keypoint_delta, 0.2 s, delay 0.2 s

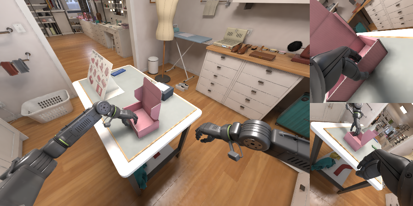R 203 457 258, -10 99 10, -70 -14 70, 4, tips 13 31 105, 18 47 105, 4 48 105, -10 48 102, -23 49 91. L -140 545 408, 13 99 5, -94 14 -31, 30, tips 12 -18 104, 17 -61 105, 4 -61 105, -11 -61 102, -23 -63 92. Base. Head 0 43. Camera 1403, 0 68 73, 100 0 0

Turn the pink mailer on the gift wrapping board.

R500500500503501497497500503t500499500i500501501l499500500 L500500500508499504490501498t500495500i500505500m500504500r500506500l500504500 B500500500
